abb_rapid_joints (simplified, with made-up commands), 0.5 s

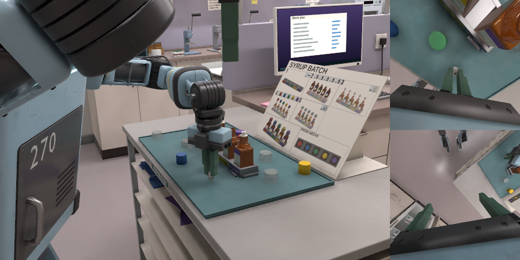R joints 126 18 -73 84 -69 115 -106, 426 -75 400, 0 0 -100, 0 100 0, 110. L joints 79 63 -78 124 -105 88 117, 368 285 42, 0 0 -100, 84 -54 0, 10. Torso joints 494. Base. Camera 425 -631 457, -10 95 -31, 100 9 -5
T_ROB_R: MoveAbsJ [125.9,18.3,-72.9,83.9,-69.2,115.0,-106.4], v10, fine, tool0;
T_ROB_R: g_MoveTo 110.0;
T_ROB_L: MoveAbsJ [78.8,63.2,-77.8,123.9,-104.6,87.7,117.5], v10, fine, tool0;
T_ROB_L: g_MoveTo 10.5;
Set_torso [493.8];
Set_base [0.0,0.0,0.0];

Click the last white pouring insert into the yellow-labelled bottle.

T_ROB_R: MoveAbsJ [125.7,18.3,-73.0,83.9,-69.2,114.9,-106.5], v10, fine, tool0;
T_ROB_L: MoveAbsJ [91.1,64.8,-70.8,123.9,-89.7,99.6,115.9], v300, fine, tool0;
T_ROB_L: g_MoveTo 0.0;
